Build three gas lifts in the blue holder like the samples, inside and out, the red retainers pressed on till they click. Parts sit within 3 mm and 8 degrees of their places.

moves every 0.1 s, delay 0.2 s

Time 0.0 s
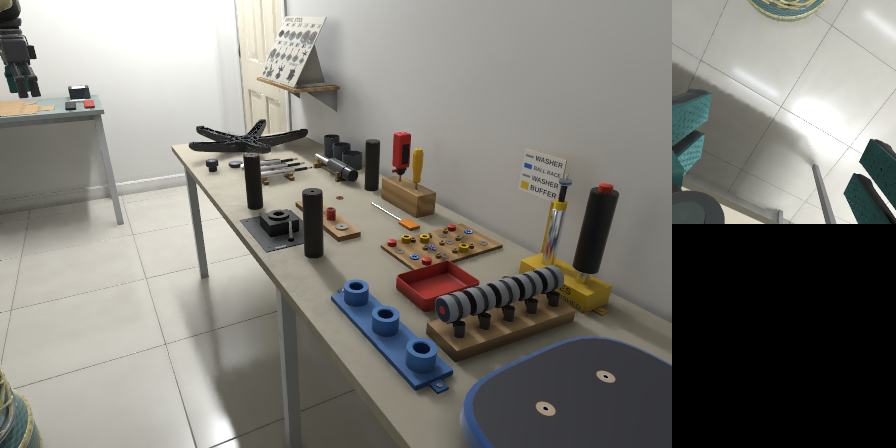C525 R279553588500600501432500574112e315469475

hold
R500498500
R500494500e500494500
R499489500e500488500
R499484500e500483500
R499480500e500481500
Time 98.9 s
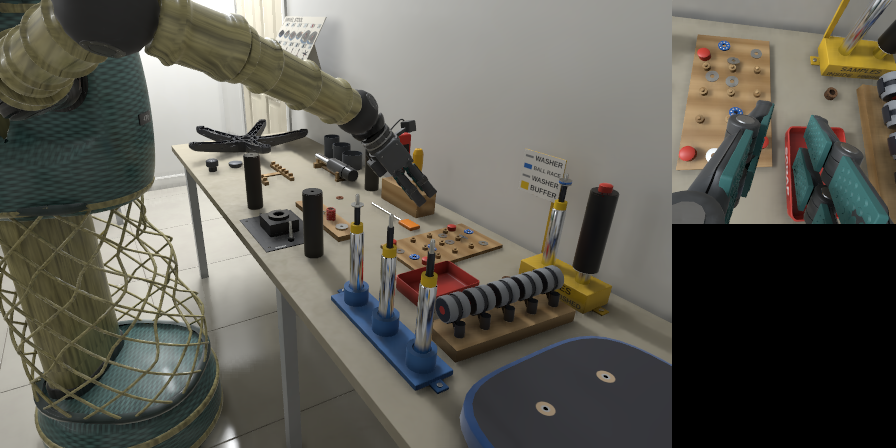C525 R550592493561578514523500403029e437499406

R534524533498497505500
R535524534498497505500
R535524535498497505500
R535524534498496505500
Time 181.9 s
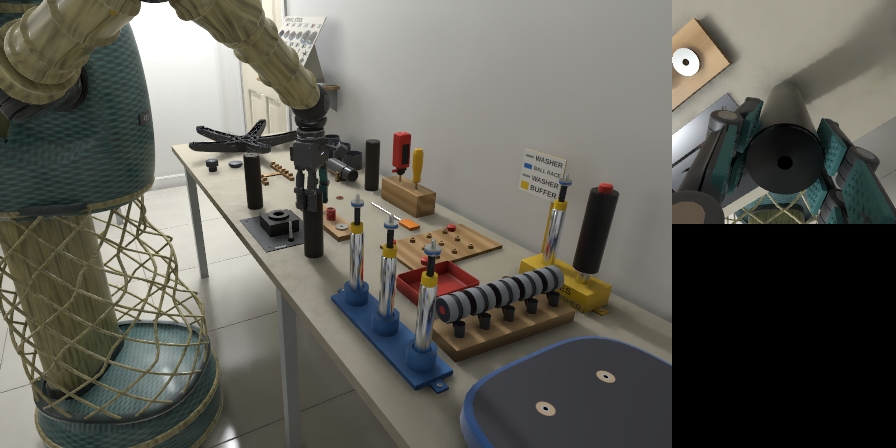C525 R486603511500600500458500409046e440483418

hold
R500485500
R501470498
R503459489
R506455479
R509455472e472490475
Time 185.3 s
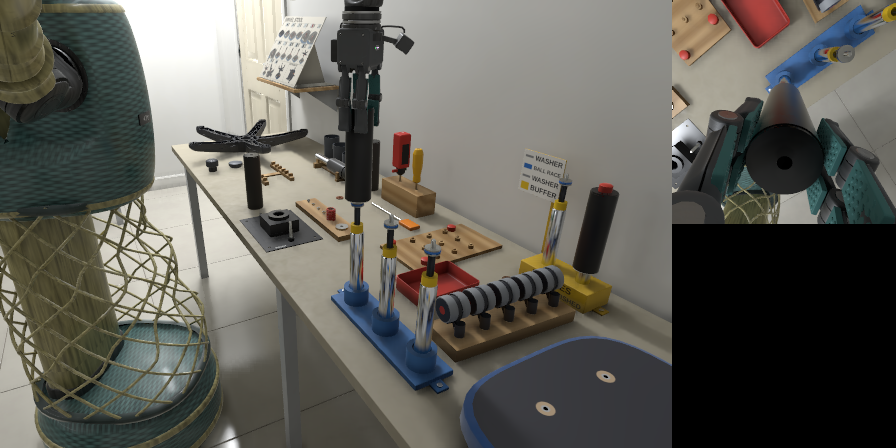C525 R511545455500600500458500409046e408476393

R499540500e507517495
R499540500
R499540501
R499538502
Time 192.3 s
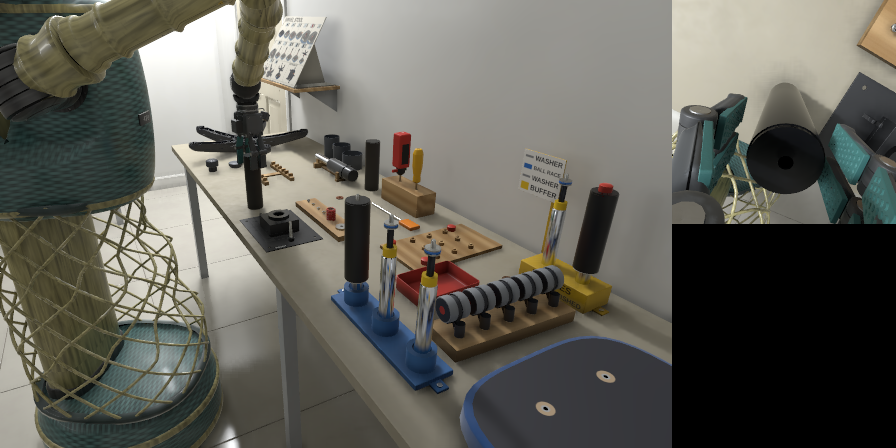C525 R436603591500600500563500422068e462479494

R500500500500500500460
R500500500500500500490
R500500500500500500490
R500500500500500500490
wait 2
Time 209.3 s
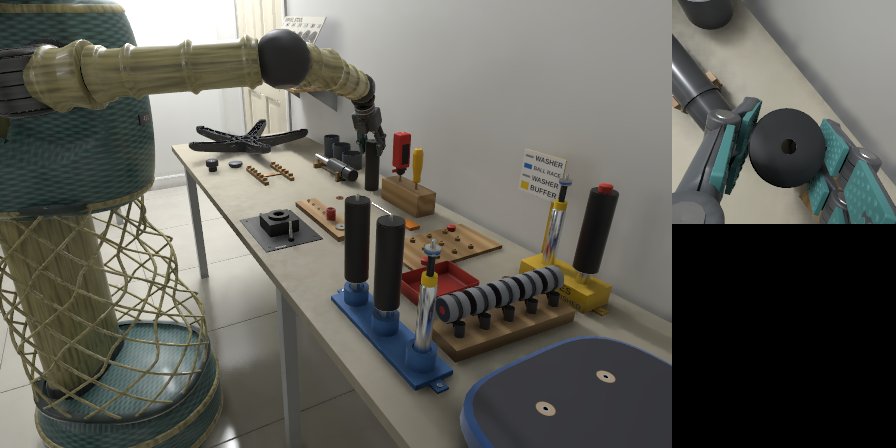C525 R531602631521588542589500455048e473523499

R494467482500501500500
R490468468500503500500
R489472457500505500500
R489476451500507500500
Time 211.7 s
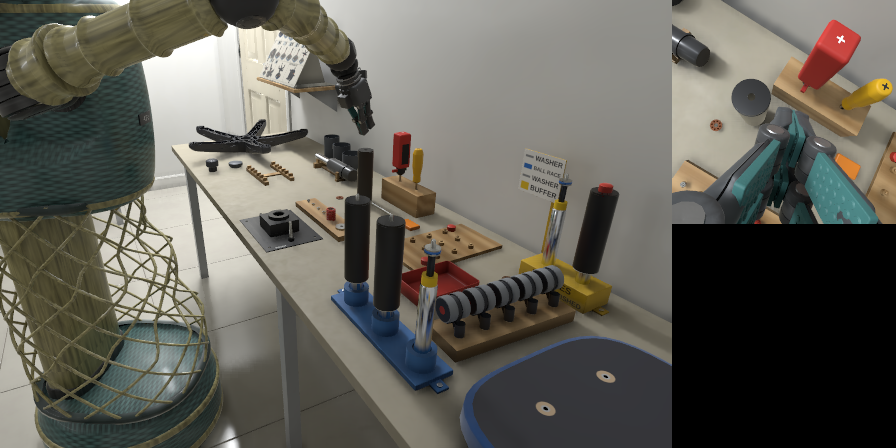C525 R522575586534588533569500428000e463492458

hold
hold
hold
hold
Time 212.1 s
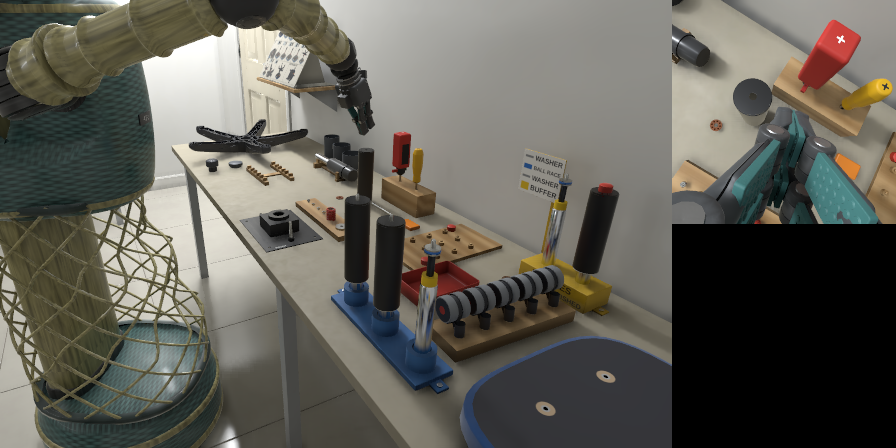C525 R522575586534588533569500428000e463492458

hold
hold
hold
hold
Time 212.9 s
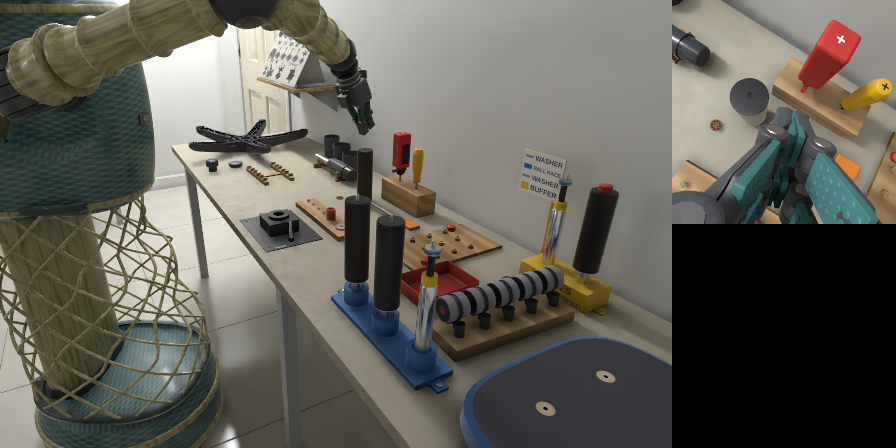C525 R522575586534588533569500428000e463492458

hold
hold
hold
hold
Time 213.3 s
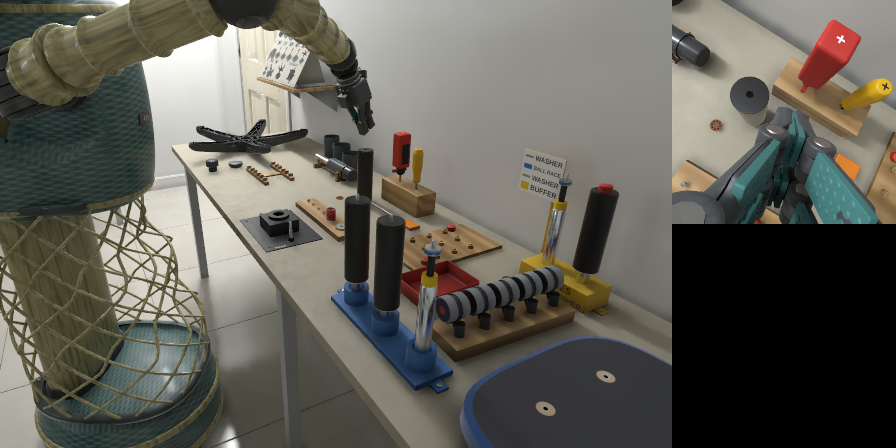C525 R522575586534588533569500428000e463492458

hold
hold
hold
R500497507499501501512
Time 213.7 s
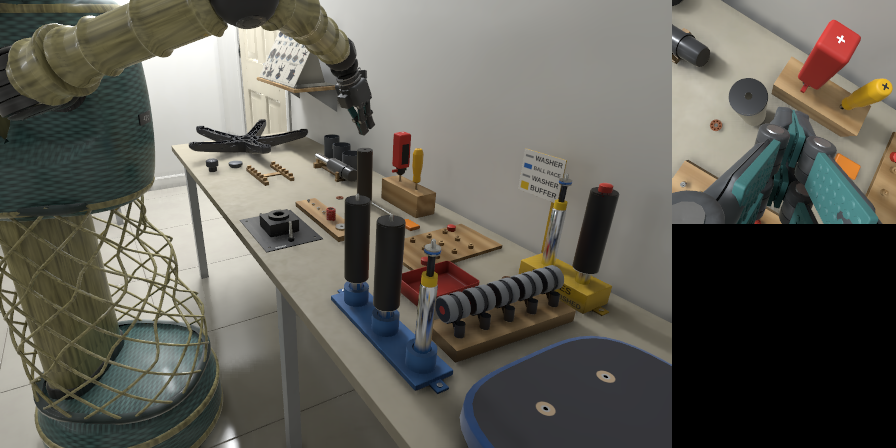C525 R522575586534588533569500428000e463492458

R500496514498503502540
R501505523496506505540
R501517529494509507540
R501526530492511508528
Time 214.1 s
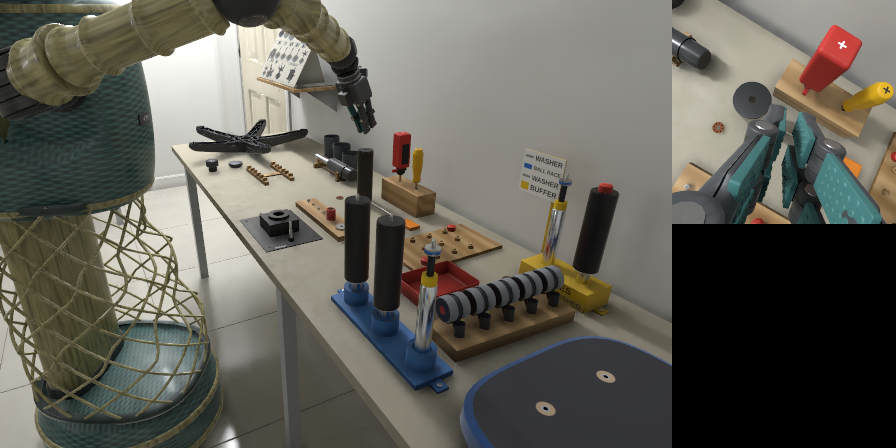C525 R522574591533590530567500426034e465492466

R501528528493511509500
R500526520495508507500
R500522511497505504500
R501511504
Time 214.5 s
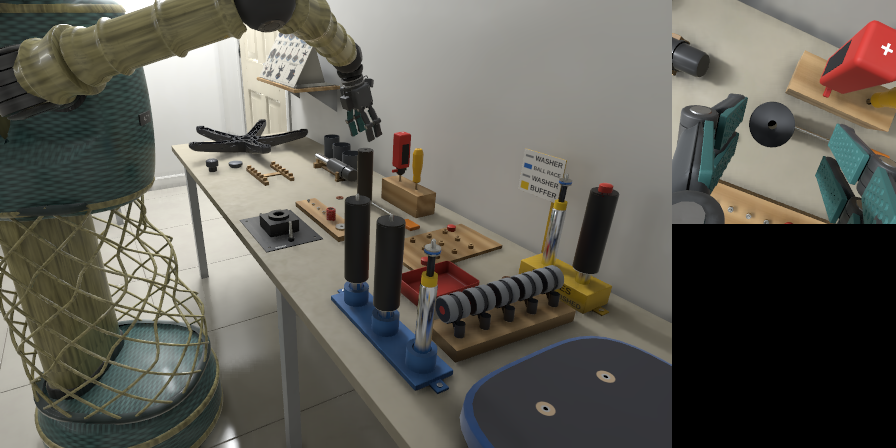C525 R523586603524596516554500416069e469497487

R500503501
hold
hold
R501510498
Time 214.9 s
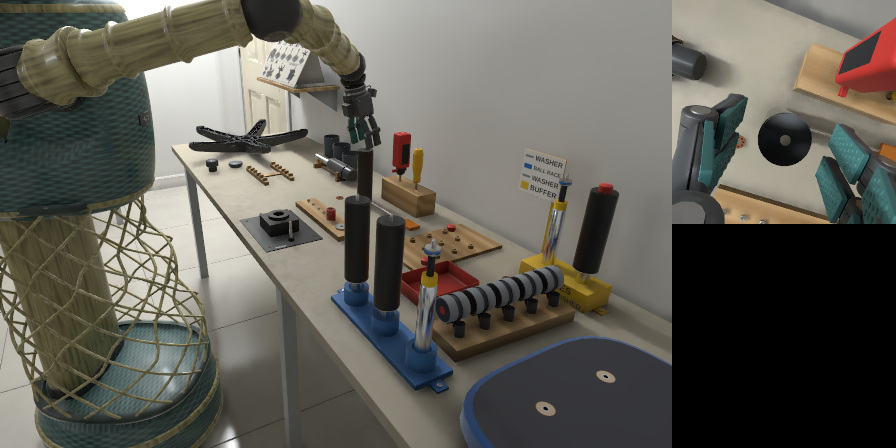C525 R523590605522597513552500414069e469499489

R501520497
R501524498
R501522500
R500517500
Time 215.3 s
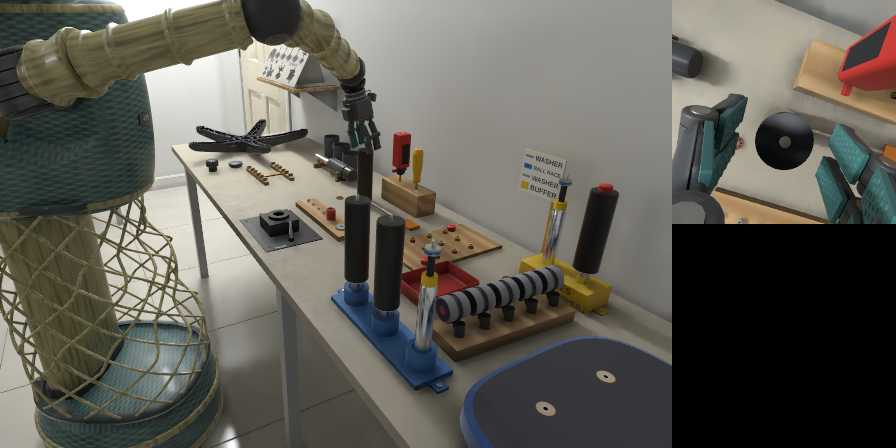C525 R523596604522597513552500414069e470503490

R499511500
R499505500
hold
hold
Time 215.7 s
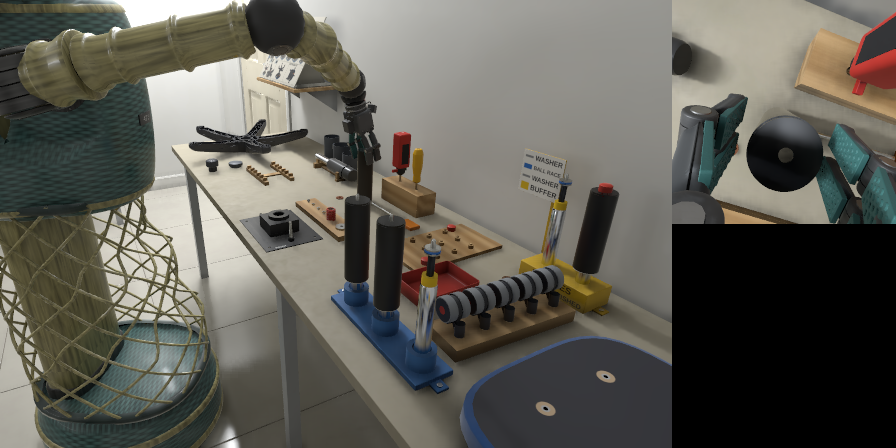C525 R523603604522597513552500415069e471506490

R500499500500500500460
R500499500500500500460
R500500500500500500460
R500500500500500500460
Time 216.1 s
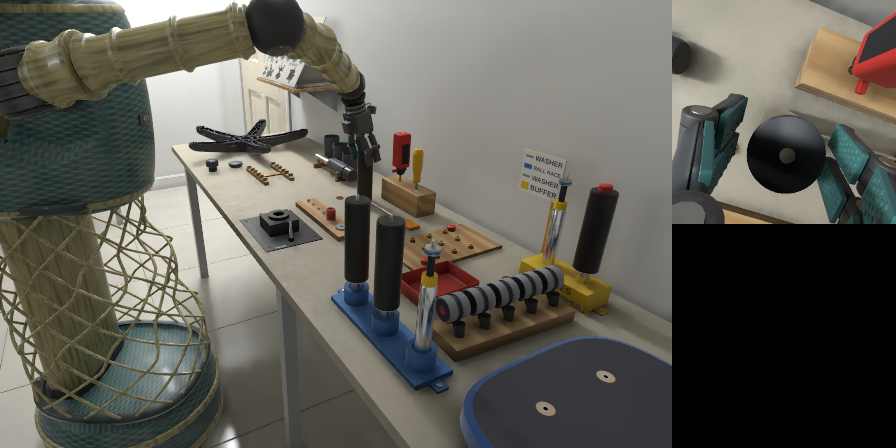C525 R523603604522597513552500415056e471506490

R500500500500500500490
R500500500500500500490
R500500500500500500490
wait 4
R500487499
R500473496
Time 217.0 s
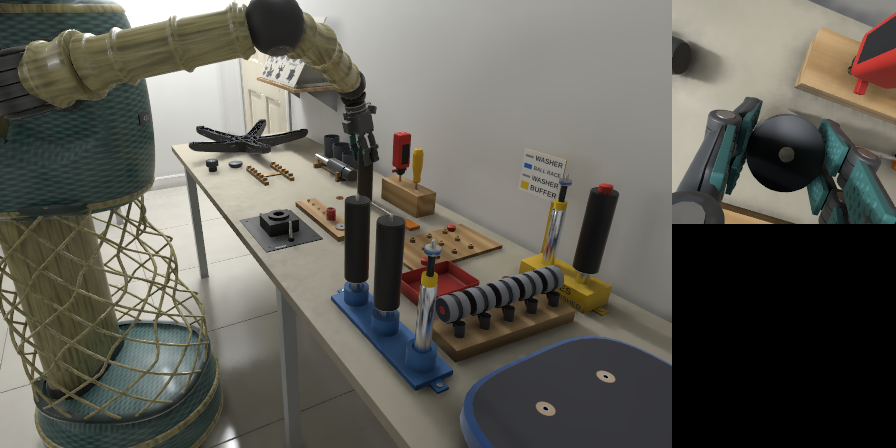C525 R523603604522597513552500415047e471506490

R500466483500501500500
R500467468500503500500
R502470458500505500500
R502474453500507500500
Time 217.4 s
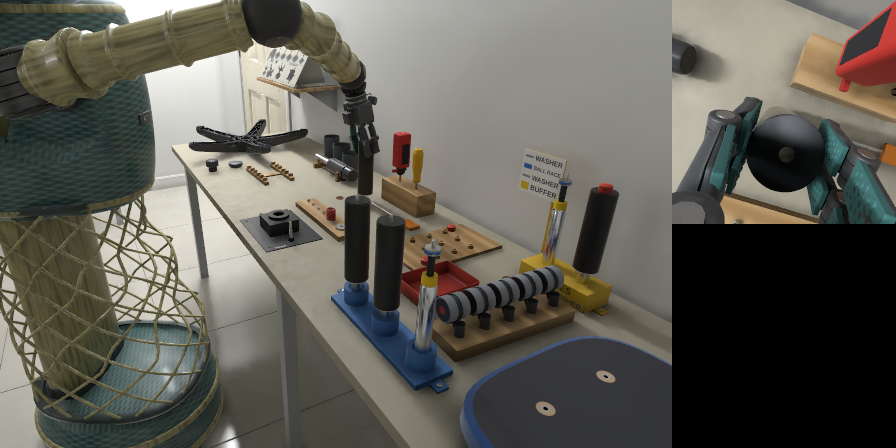C525 R523592599522597513551500414047e469498482

R502476452500510500500
R502477451500512500500
R502477451500513500500
R502477451500514500500
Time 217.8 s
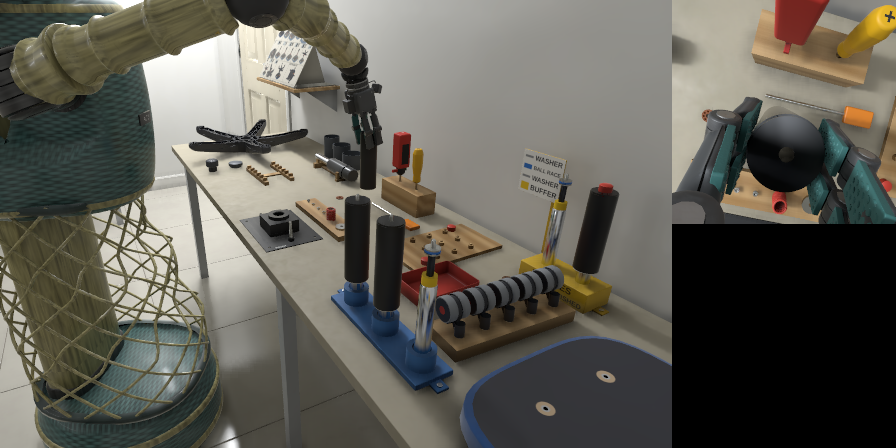C525 R524581579524597510540500408047e464489465

R502477451500514500500
R502477451499513500500
R502477451499513500500
R502477452500514500500e482491466
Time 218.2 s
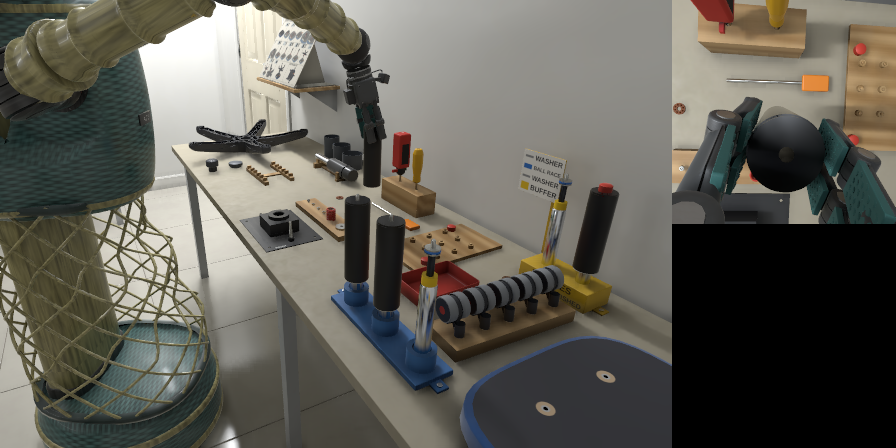C525 R525572557526596506520500402047e456481449

R502477451500514500500e481491467
R502478451500513501500
R502477451500513500500
R502477452500514500500
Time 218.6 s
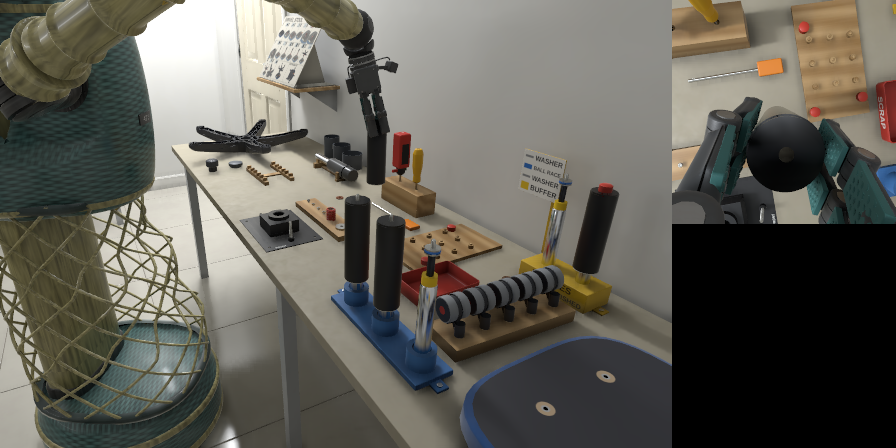C525 R526562535526597500500500400047e447477435

R502477451499514500500
R502477452499513500500
R502477452500513500500
R502477451500514500500
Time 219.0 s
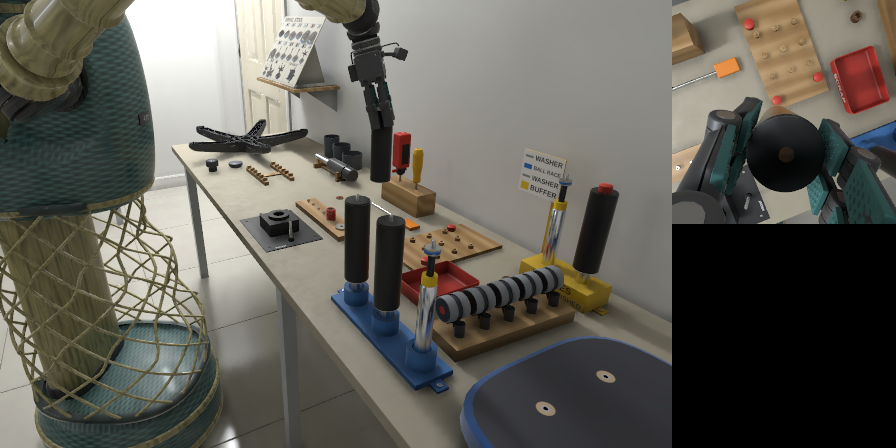C525 R527553513525597495480500402047e437472423

R502478450500514500500e479497477
R502479451499514500500e480499478
R502482451499513500500
R502483450499513500500
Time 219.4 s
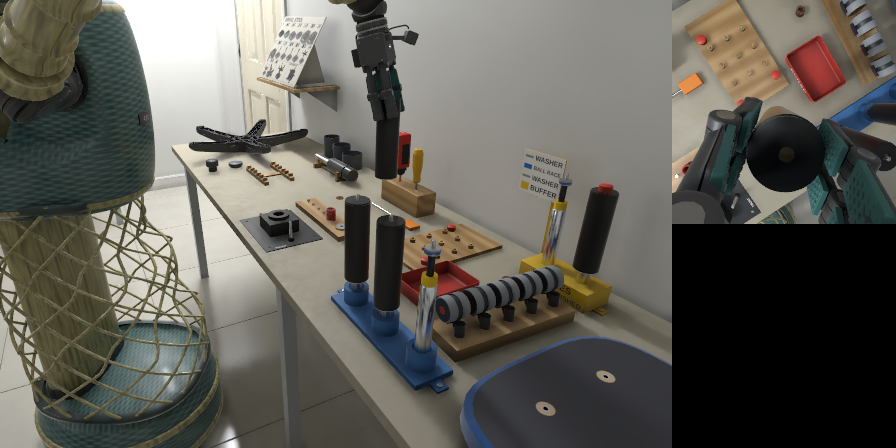C525 R528544491523597490460501408047e428471412

R502483449500514500500
R502485449500514499500
R502487448499513499500
R502489449499513500500
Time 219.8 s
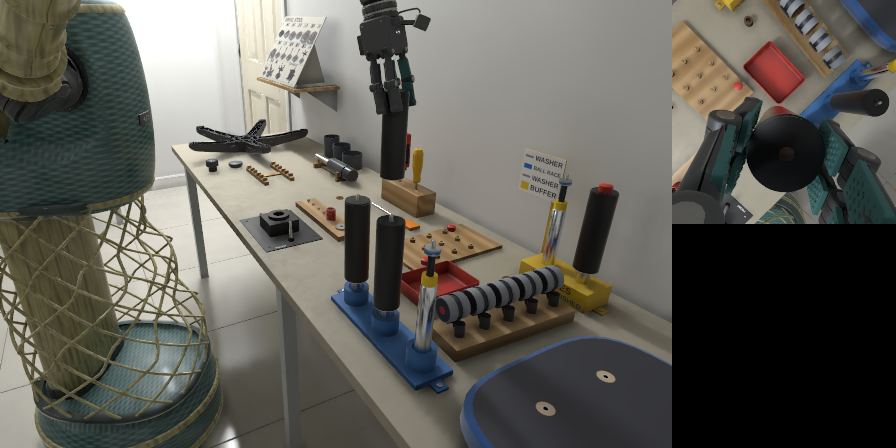C525 R529537469521597486442500419047e420471404

R502491448500513500500
R502492449500513500500
R502495448499512500500e489508486
R502498449499510500500
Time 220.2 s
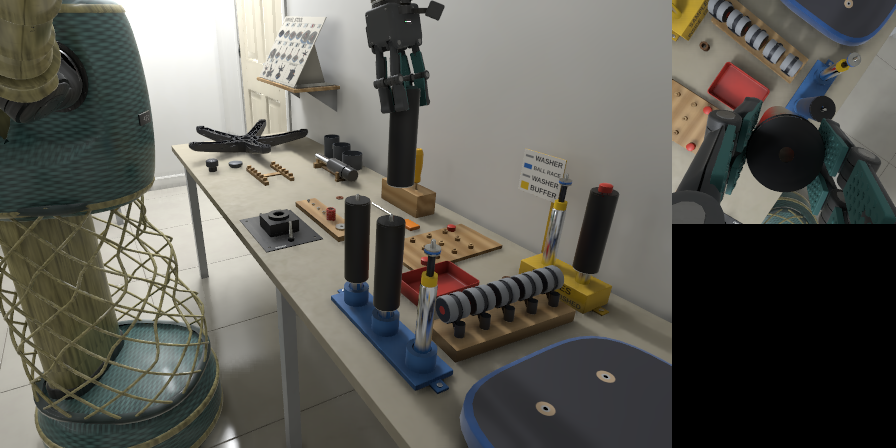C525 R530533446518597482427501432047e413472398

R502501449500508500500
R502503451500506500500
R501508462
R501510476499501499500
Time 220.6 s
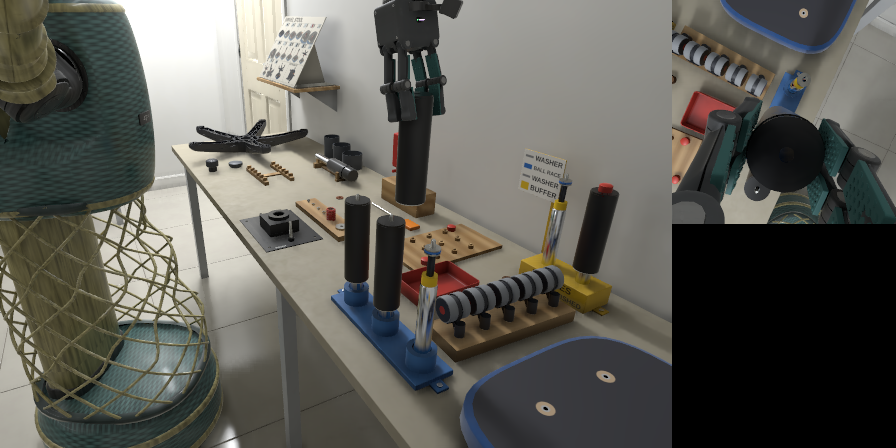C525 R531533422514597480418500443047e409477392

R500506490
hold
hold
hold
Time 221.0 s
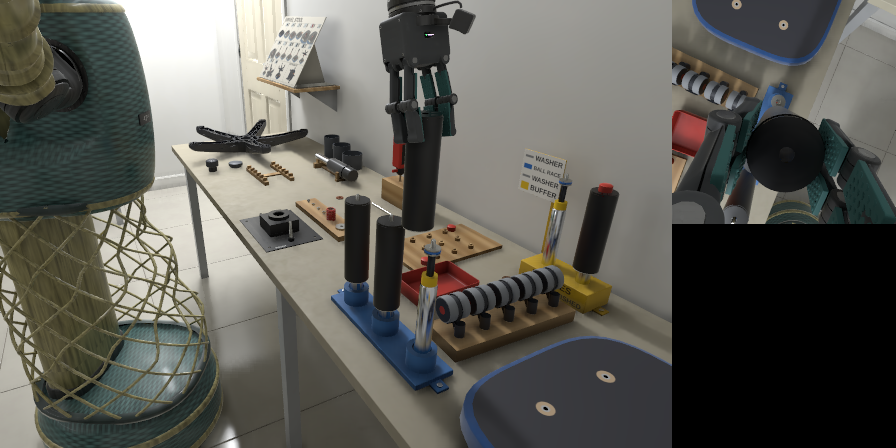C525 R531537412515597479417501445047e407479390

hold
hold
R499497502
hold
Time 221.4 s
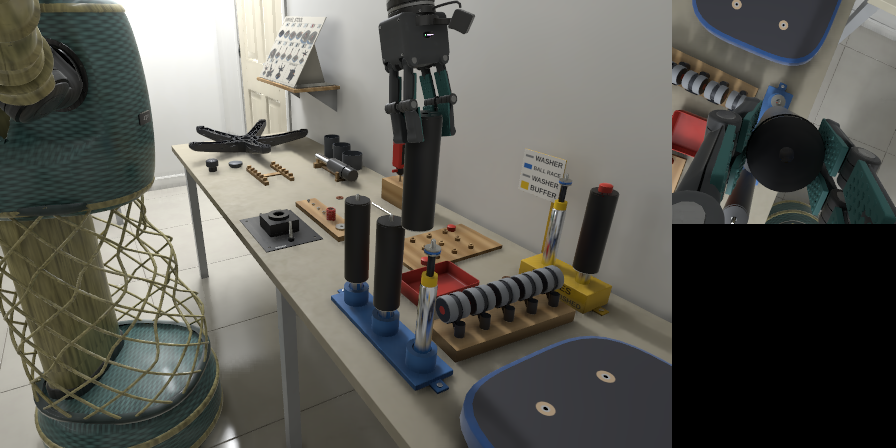C525 R531537413515597479417501445047e407479390

hold
hold
R506499495
R512499489500500501500
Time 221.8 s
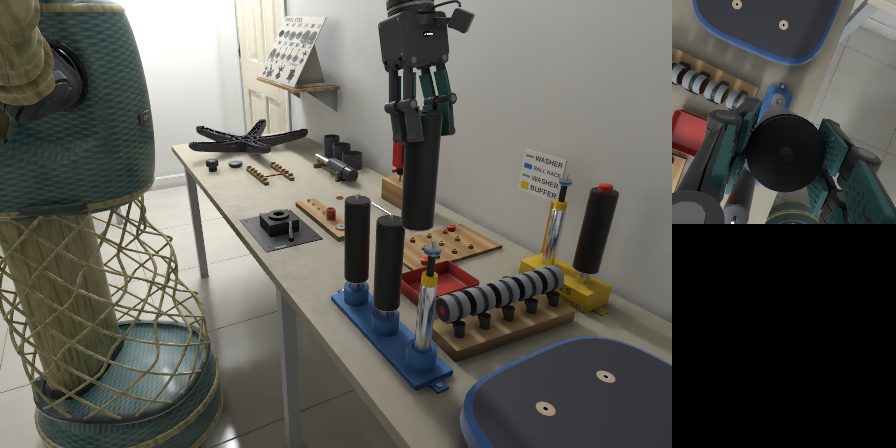C525 R531537413515597479417501445047e407479390

R514500488
R512502489
R506506493
R501511499
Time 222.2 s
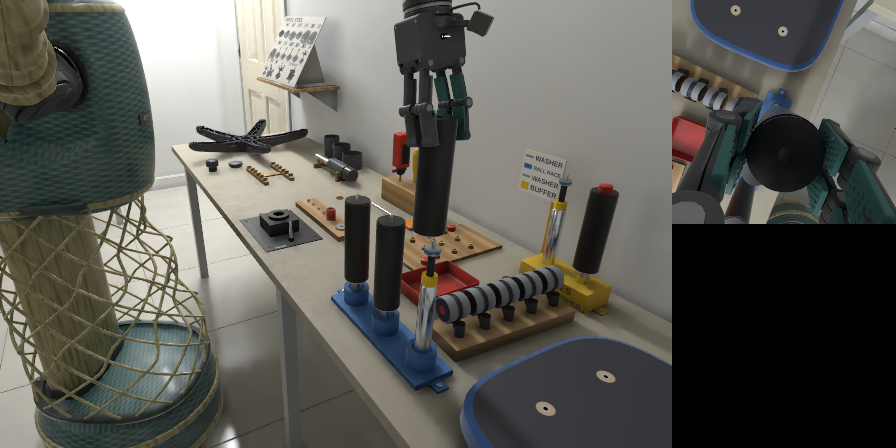C525 R537538407513597479417500445047e411480392

R499517501500500500500
R499522501
R499530501
R499536501
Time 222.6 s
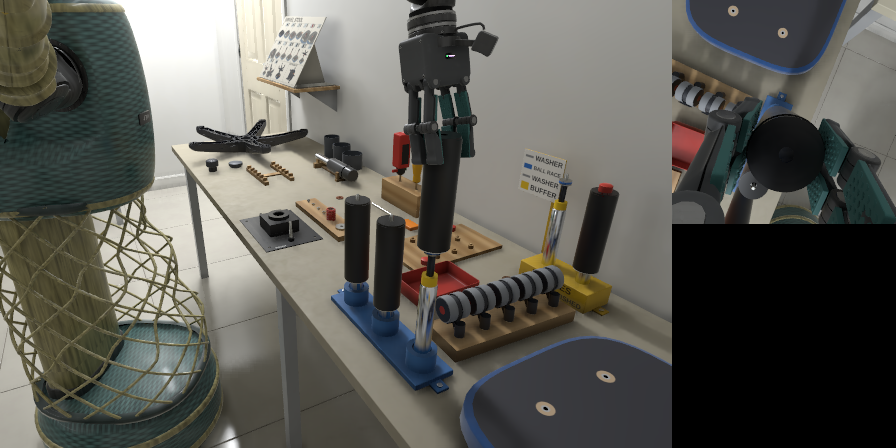C525 R537546407514597479417500445047e412483391

R499539502
R499540502
R499540501
R499538501e505517497
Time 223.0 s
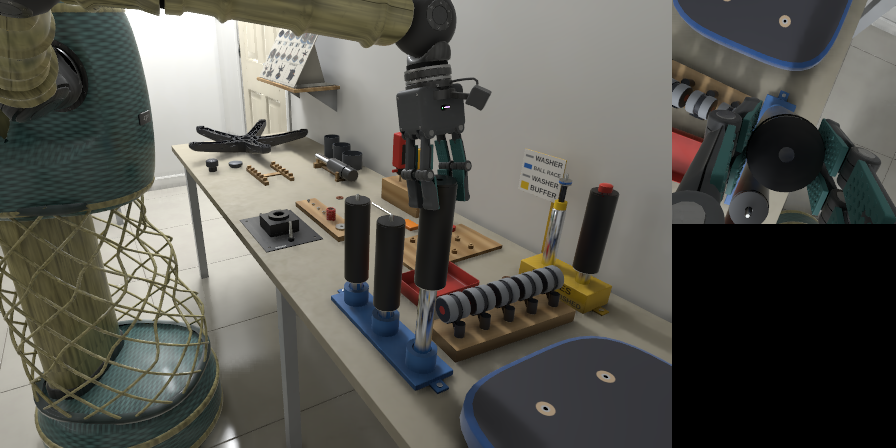C525 R537564407514597479417500445047e414489390

R499533501
R499527501
R499517502
R499509502
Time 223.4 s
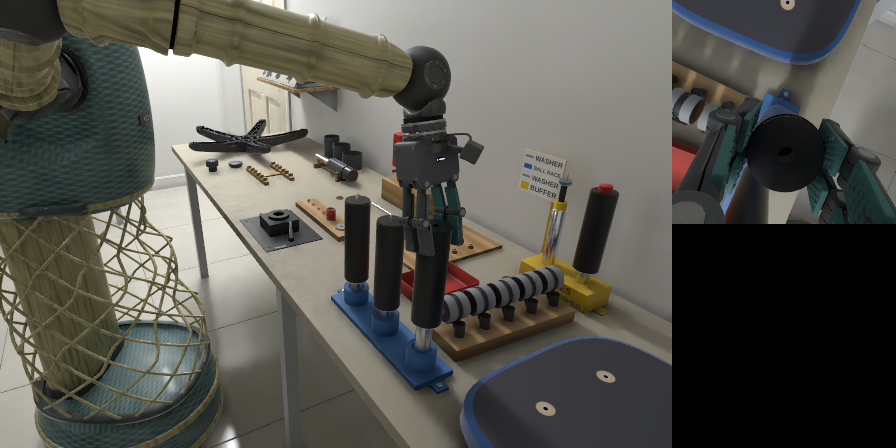C525 R537580407514597479417500445047e416495389

R499507501
R499506501
R500503501
hold
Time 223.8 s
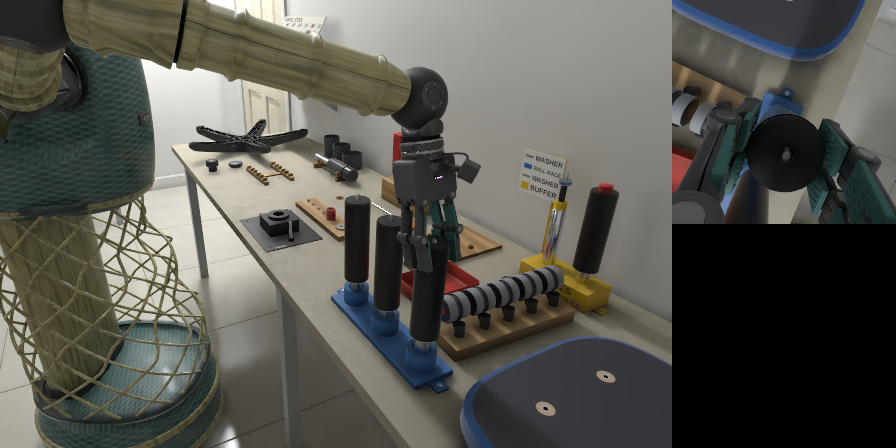C525 R537585407514597479417500445047e417497389

hold
R499497501
hold
hold
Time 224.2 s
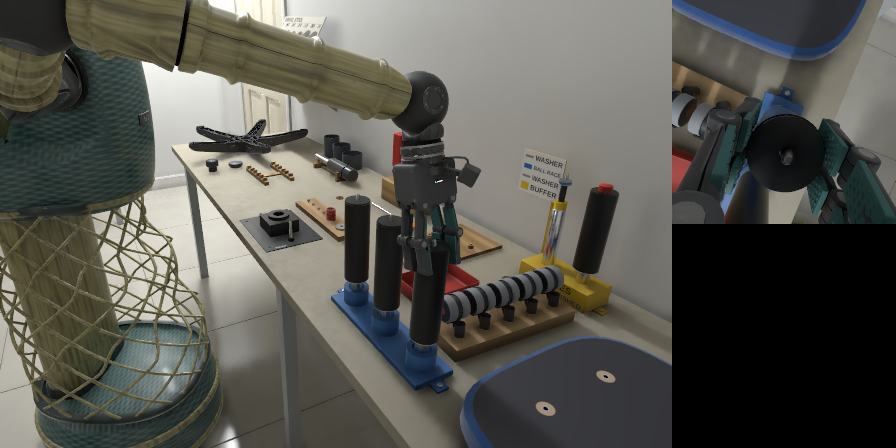C525 R537585407513597479417500445047e417497389

R499499501500500500522
hold
R500498501
hold
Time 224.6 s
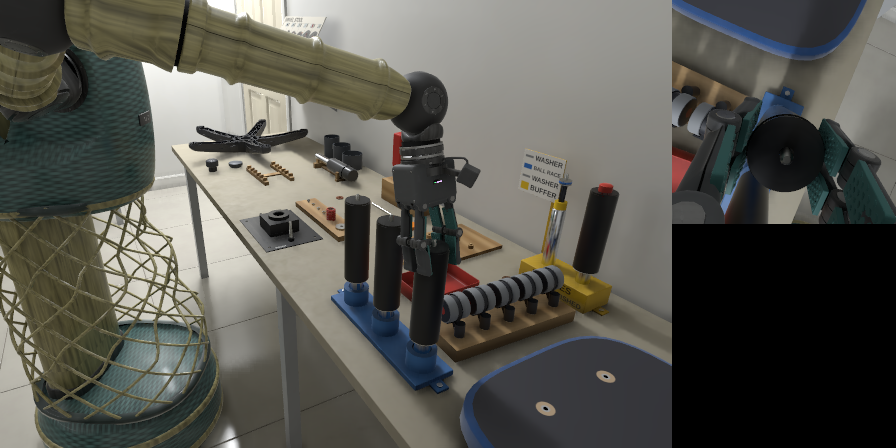C525 R537585407514597479417500445061e417497389

hold
hold
hold
hold
R500485501
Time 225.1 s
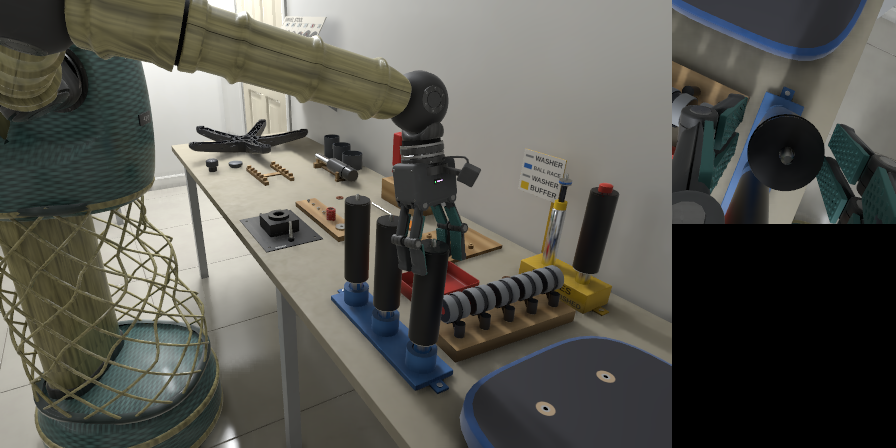C525 R537585407514597479417500445070e417497389

R500470502
R500463506
R502465513500501500461
R506474527501501501500
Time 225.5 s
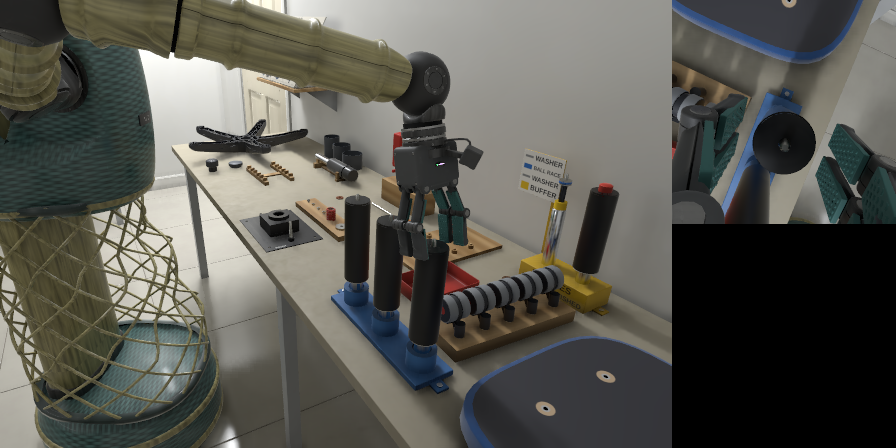C525 R537575408514597479417500445070e416493389

R508486541502501502500
R510499548502502502500
R510509550503502502500
R510518548504502502500
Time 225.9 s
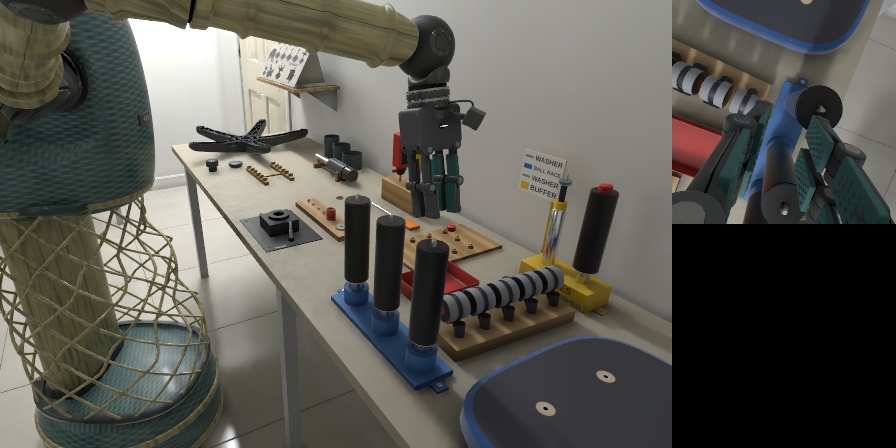C525 R541568424512598481415500447031e422488396

R509523546503502502500
R509526545503502502500e525513519
R509527544504502502500e524514519
R508529541504502501500e523512520
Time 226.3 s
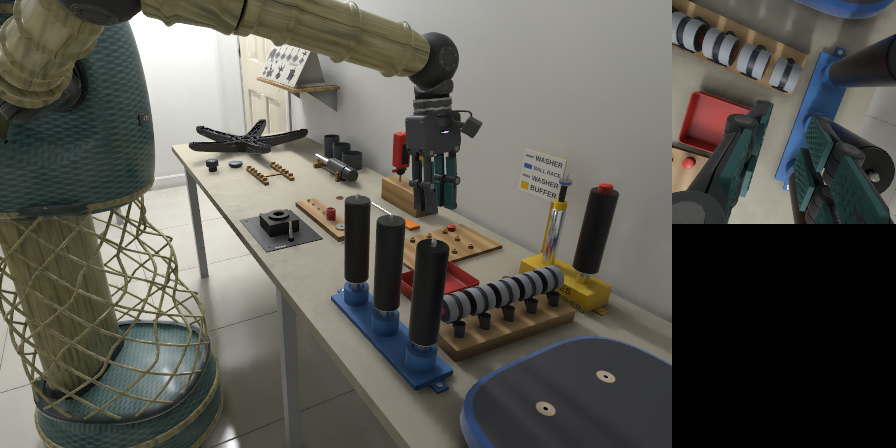C525 R545578445508599486414499449031e433491406

R508531541503502501500e523515521
R508532541503502501500
R508533539504502502500
R507534539504502502500
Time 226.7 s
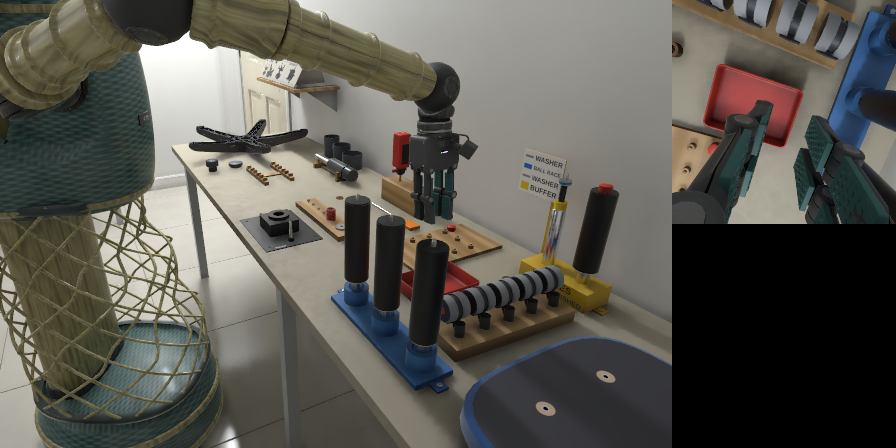C525 R549592463505599490412500452031e444498415

R507534539504502501500
R507534540504502501500
R508533538503502501500
R508534536503502501500
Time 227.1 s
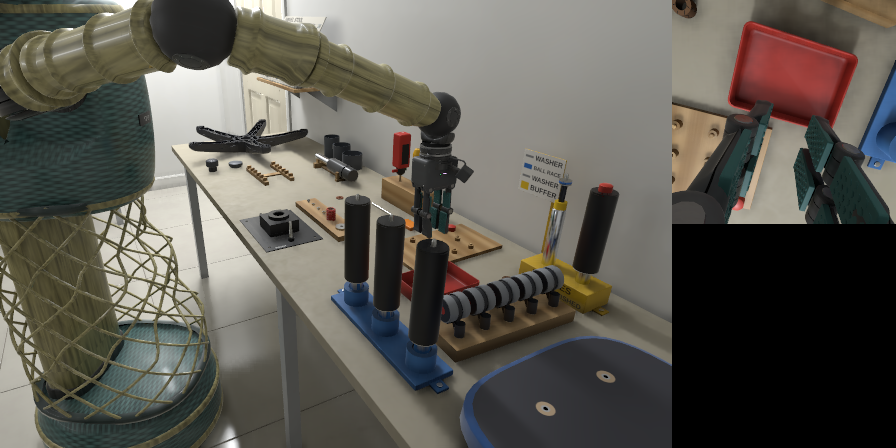C525 R552607480501600497411500455031e454507426

R507535534
R504531524501501500500
R502524514
R501513505501500499500
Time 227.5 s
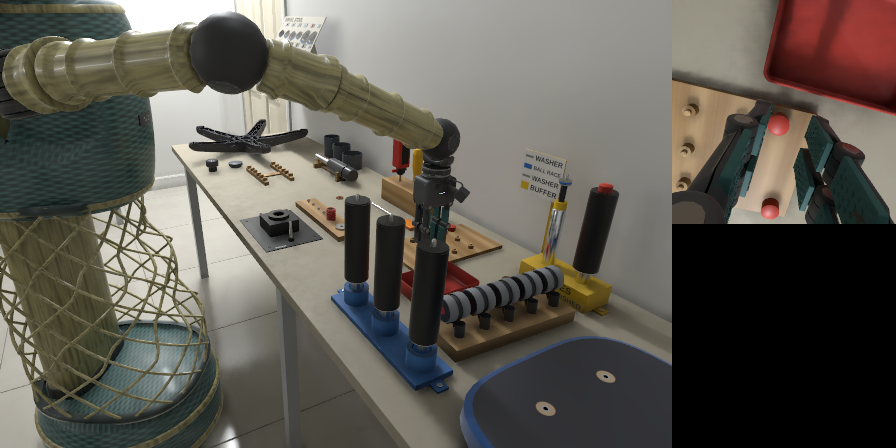C525 R555623495499600499410499457031e461517437

hold
R500499500
hold
R499501501
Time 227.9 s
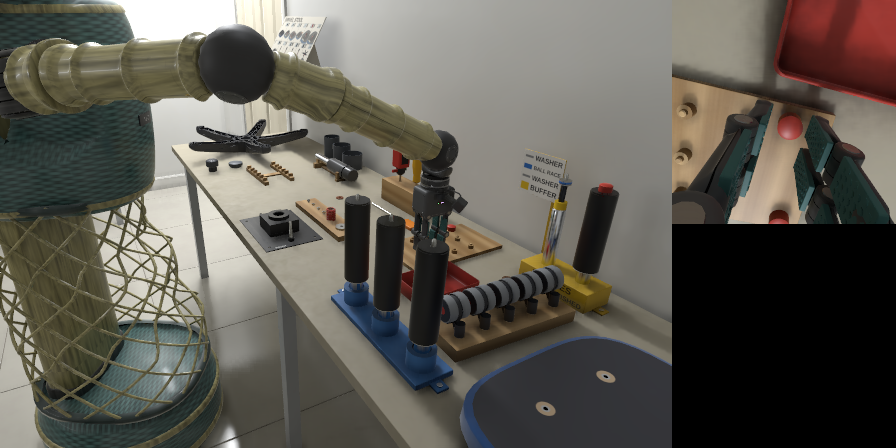C525 R556626496500600500410500457031e462519438

R498509499
R497517497
R497516498
R499510500
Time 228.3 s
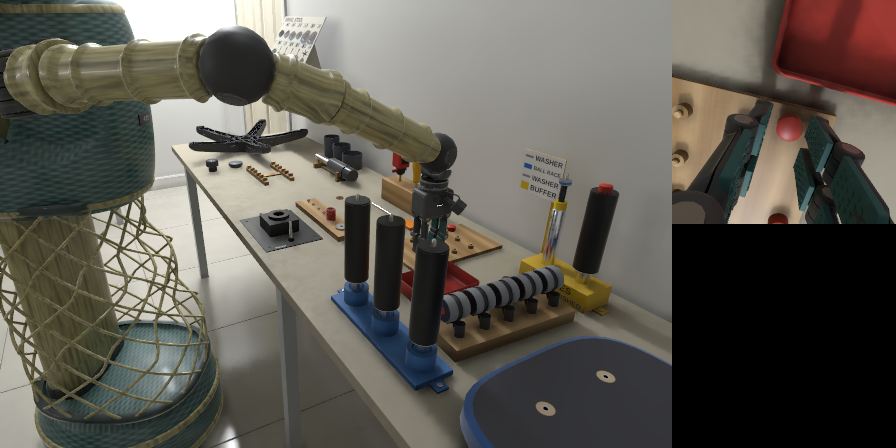C525 R555630495500600500410500457031e462521438

R499505501
hold
hold
R500499500500500500469
